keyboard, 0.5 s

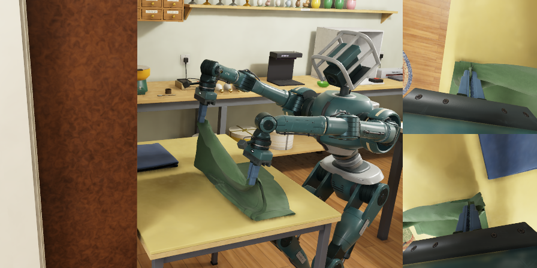R 23 506 1703, -12 99 -6, -39 1 92, 4. L 200 622 1380, -16 98 -8, -39 1 92, 5. Base. Camera 1554, 2 32 95, 100 -5 0

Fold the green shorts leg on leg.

R> a11 r6 s5 k1 j3 L> a28 r10 s12 k3 j7 x5
